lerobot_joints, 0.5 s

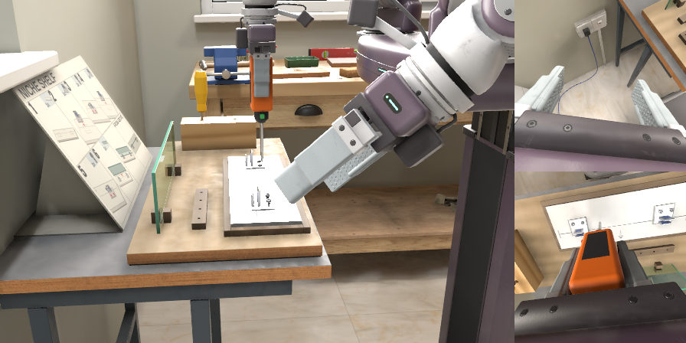R joints -19 1 44 107 -1 28 19, 344 -94 1004, 1 -1 -100, -1 100 -1, 46. L joints 68 33 14 115 75 48 5, 341 451 1017, 67 -25 -69, -55 -80 -24, 94. Torso joints 778. Base. Camera 435 901 1190, -8 -94 -34, -100 9 -1
{"right_j1.pos": -18.8, "right_j2.pos": 0.6, "right_j3.pos": 44.1, "right_j4.pos": 106.8, "right_j5.pos": -1.1, "right_j6.pos": 28.3, "right_j7.pos": 19.1, "right_grip.pos": 49, "left_j1.pos": 67.8, "left_j2.pos": 33.0, "left_j3.pos": 13.5, "left_j4.pos": 115.3, "left_j5.pos": 75.0, "left_j6.pos": 48.2, "left_j7.pos": 5.1, "left_grip.pos": 100, "t1.pos": 778.3, "forward.pos": 0.0, "left.pos": 0.0, "turn_left.pos": 0.0}

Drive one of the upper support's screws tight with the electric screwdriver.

{"right_j1.pos": -37.9, "right_j2.pos": 10.3, "right_j3.pos": 38.8, "right_j4.pos": 94.8, "right_j5.pos": 0.2, "right_j6.pos": 35.4, "right_j7.pos": 38.5, "right_grip.pos": 39, "left_j1.pos": 67.7, "left_j2.pos": 32.9, "left_j3.pos": 13.6, "left_j4.pos": 115.4, "left_j5.pos": 75.1, "left_j6.pos": 48.1, "left_j7.pos": 5.0, "left_grip.pos": 100, "t1.pos": 778.4, "forward.pos": 0.0, "left.pos": 0.0, "turn_left.pos": 0.0}
